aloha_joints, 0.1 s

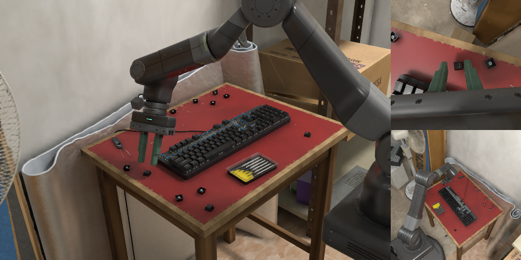R joints -25 52 62 32 67 81, 591 305 46, -17 45 -88, 93 36 0, 27. Torso joints 323. Base. Camera -246 918 710, 63 -60 -49, -71 -71 -5
[-0.436, 0.905, 1.091, 0.551, 1.167, 1.411, 0.25, 0.323, 0.000, 0.000, 0.000]

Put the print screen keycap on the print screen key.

[-0.448, 0.921, 1.079, 0.552, 1.165, 1.396, 0.25, 0.323, 0.000, 0.000, 0.000]
